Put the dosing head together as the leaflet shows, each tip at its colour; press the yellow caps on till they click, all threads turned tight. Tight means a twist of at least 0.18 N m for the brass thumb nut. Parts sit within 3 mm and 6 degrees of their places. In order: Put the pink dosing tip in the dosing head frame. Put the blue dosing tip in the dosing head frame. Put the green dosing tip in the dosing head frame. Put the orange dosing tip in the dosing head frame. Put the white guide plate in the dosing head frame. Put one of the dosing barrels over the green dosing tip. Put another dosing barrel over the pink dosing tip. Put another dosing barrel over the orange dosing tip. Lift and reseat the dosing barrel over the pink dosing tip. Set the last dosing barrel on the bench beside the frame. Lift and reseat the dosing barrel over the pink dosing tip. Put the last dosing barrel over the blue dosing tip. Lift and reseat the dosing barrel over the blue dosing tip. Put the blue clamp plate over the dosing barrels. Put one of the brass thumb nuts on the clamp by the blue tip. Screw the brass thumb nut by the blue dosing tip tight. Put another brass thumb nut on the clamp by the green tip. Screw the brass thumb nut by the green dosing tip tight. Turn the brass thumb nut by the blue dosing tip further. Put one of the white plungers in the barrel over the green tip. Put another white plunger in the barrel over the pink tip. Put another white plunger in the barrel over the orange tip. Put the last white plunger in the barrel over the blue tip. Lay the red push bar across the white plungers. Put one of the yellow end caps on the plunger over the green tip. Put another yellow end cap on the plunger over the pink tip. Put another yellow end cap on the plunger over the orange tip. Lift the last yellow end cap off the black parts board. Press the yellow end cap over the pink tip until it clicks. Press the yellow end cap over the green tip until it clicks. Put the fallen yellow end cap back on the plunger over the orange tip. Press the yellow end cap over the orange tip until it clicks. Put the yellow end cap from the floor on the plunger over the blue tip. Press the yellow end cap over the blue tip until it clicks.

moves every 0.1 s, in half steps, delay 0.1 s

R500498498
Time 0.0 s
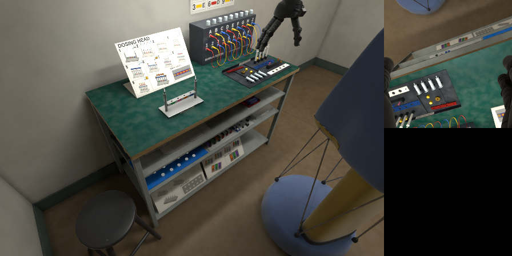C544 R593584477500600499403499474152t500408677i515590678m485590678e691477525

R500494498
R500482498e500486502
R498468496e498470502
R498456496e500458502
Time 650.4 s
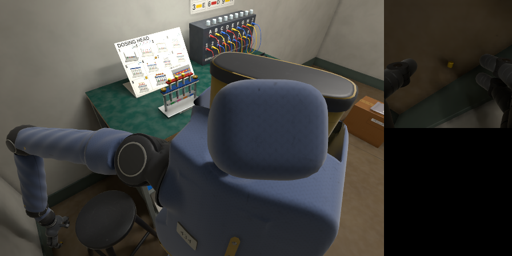C544 R298830364490599501493500400090t500443677i515555678m485555678e340640383

R500516500e500530498
R500508500e500520496
hold
hold
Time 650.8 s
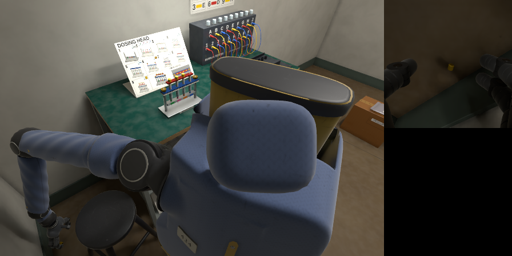C544 R297833364490599501493500400090t500443677i515555678m485555678e340643384

hold
hold
R502498500t500521500i500495500m500480500
Rt500533500m500476501
Rm500477500
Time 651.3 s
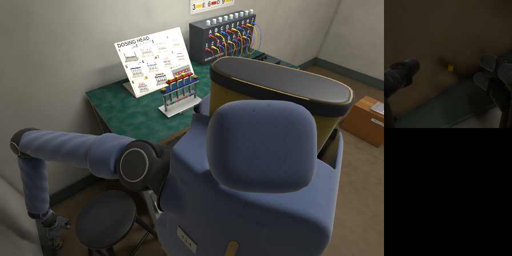C544 R298833364490599501493500400064t500460678i515552678m485541679e340643384

Rm500482499
hold
hold
Rm500497500
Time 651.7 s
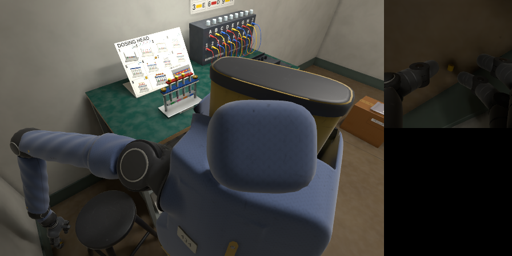C544 R298833364490599501493500400039t500475677i515551678m485524678e340643384

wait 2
R500502500
R500514500e498526492
R500530500e498542494
R500542500e500554496
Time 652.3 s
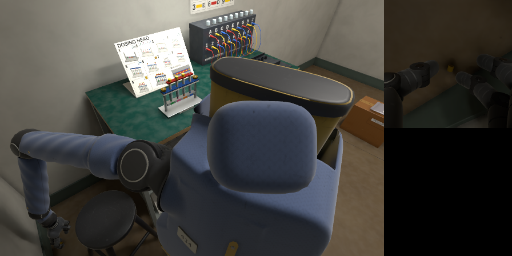C544 R298836364490599501493500400039t500476677i515551678m485523678e340647384

R500548500e501560490
R500546500e499556488
R500542500e499554490
R500536500e500550496
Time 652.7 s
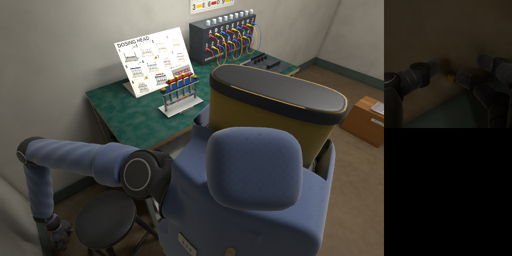C544 R298847364490599501493500400039t500476677i515551678m485523678e340658383

R500524500e500538502
hold
hold
hold
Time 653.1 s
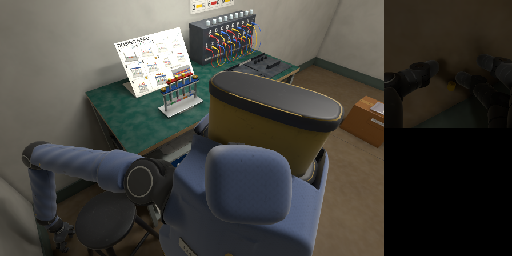C544 R298852364490599501493500400039t500476677i515551678m485523678e340661385

R502500498
hold
R498496500500498500500
R490496499500494500500
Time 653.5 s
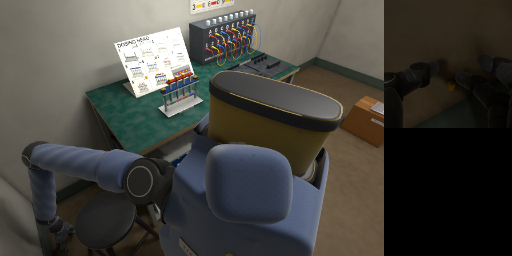C544 R298852364490599501493500400039t500476677i515551678m485523678e340662384

R478496499500488498500
R464494498498480494500
R456492498498474494500
R454492497500476494500e501524480
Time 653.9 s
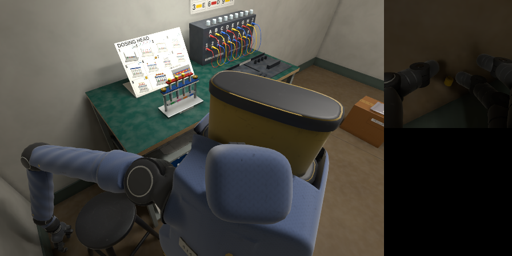C544 R292851364493600499505499400039t500476677i515551678m485523678e339663381

R460494496500478494500
R470496498500482496500
R478494499500488498500
R490494501500494500500
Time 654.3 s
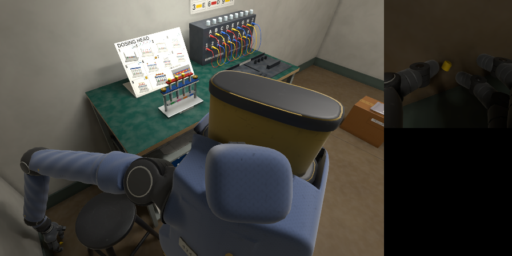C544 R284851363497600498521499402039t500476677i515551678m485523678e339666378

hold
R502498500500500500500
hold
hold
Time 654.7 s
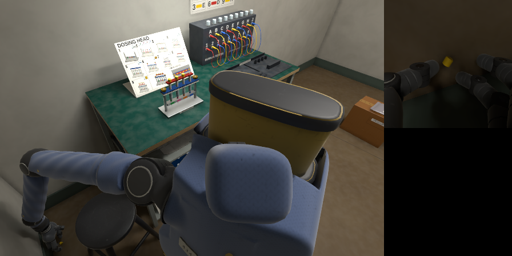C544 R283851363498600498522498403039t500476677i515551678m485523678e339667378

hold
R500500498500504500500
R502506496500508500500
R502508496502508500500
